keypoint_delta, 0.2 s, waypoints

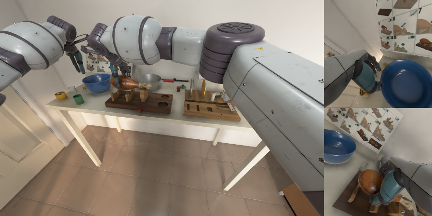R -236 260 618, 0 100 0, 17 0 99, 76, tips 24 9 154, 33 106 155, 9 106 155. L -542 228 737, 1 100 0, 71 0 -70, 38, tips 21 -29 153, 34 -87 154, 9 -87 154. Base. Head 0 36. Camera 397, 0 60 80, 100 0 0

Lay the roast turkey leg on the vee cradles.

R494501495513500515506499485t500536494i499480498m500484498 L501499499496500504502500497t500500500 B500500500 E500500
